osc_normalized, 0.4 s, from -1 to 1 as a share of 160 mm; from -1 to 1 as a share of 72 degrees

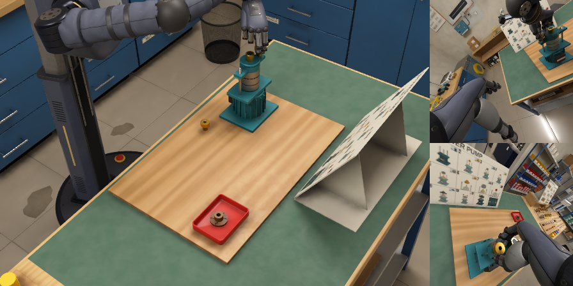R 579 18 239, 0 0 -100, 40 -91 0, 20, tips 14 29 124, 24 65 126, 6 64 124, -10 41 57, -22 41 51. L 392 329 331, 0 0 -100, -99 17 0, 96, tips 15 12 123, 21 -106 124, 4 -106 125, -13 -107 122, -28 -104 102. Base. Camera 908 -1399 1261, -23 68 -70, 96 29 -3

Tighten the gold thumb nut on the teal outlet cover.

[0.005, -0.001, -0.002, -0.002, -0.001, 0.463, 0.43, -0.004, -0.047, 0.007, 0.005, 0.040, 0.006, 0.000, 0.026, 0.006, 0.006, -0.006, 0.006, 0.000, 0.000, 0.000, 0.000, 0.000, 0.000, 0.000, 0.000, 0.000, -1.00, 0.000, 0.000, 0.000, 0.000, 0.000, 0.000, 0.000, 0.000, 0.000, 0.000, 0.000, 0.000, 0.000, 0.000, 0.000, 0.000, 0.000, 0.000]
